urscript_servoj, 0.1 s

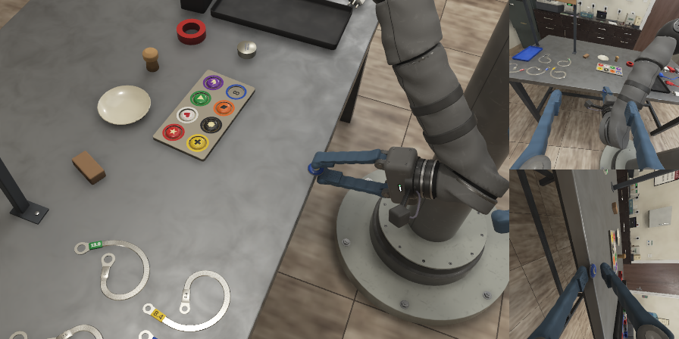R joints 65 -18 -135 63 117 -148 130, 472 -69 8, 45 -82 -35, 17 -30 94, 26. L joints 35 83 -59 131 116 -21 140, 430 184 232, 41 -79 -46, -88 -47 1, 124. Camera 920 271 776, -37 -44 -82, -77 63 1
servoj([1.1421, -0.3123, -2.3630, 1.0911, 2.0375, -2.5826, 2.2618]) # right
rq_move(202) # right
servoj([0.6157, 1.4500, -1.0363, 2.2869, 2.0260, -0.3748, 2.4403]) # left
rq_move(0) # left

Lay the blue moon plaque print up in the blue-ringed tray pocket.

servoj([1.0780, -0.3664, -2.4404, 0.9674, 2.0988, -2.6968, 2.3326]) # right
servoj([0.6156, 1.4495, -1.0362, 2.2869, 2.0266, -0.3745, 2.4394]) # left
